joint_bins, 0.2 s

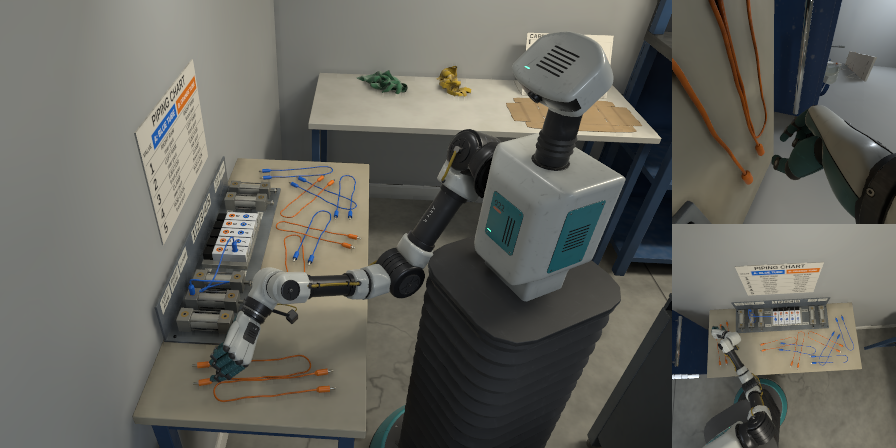R joints 26 -1 83 31 -56 -101, 657 -154 912, 78 -17 -61, 21 98 0, 14, tips 15 27 124, 15 67 126, 7 43 74, -10 41 66, -21 39 59. Torso joints 399. Base. Camera 722 583 1864, -34 -71 -61, -91 42 2

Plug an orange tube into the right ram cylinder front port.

129 128 124 128 131 126 35 128 128 128 128 128 128 128 128 128 128 128 128 128 128 128 128 128 128 128
